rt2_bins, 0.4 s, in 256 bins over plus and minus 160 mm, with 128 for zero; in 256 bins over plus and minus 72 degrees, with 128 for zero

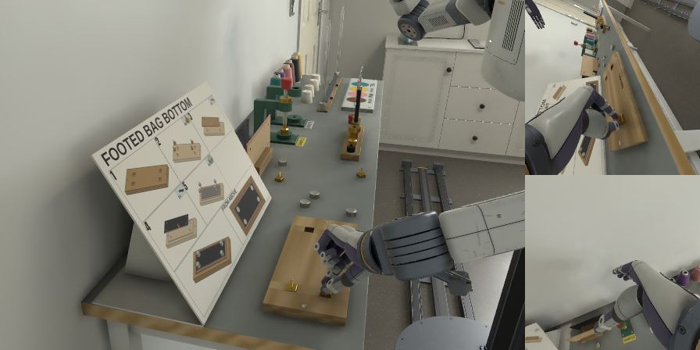R 544 -362 459, 49 66 -57, 75 -65 -11, 96, tips 15 -12 123, 21 106 124, 4 106 125, -13 107 122, -28 104 102. L 502 431 40, 52 -11 -85, 3 99 -12, 0, tips 15 -37 124, 16 -53 126, 6 -43 72, -10 -40 64, -21 -39 57. Base. Camera 576 1036 515, 5 -90 -43, -100 -6 2

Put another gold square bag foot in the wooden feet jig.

0 128 128 128 128 128 128 0 128 128 128 128 128 128 128 128 128 128 128 128 128 128 128 127 128 128 128 127 128 255 128 128 128 128 128 128 128 128 128 128 128 128 128 128 128 128 128 128
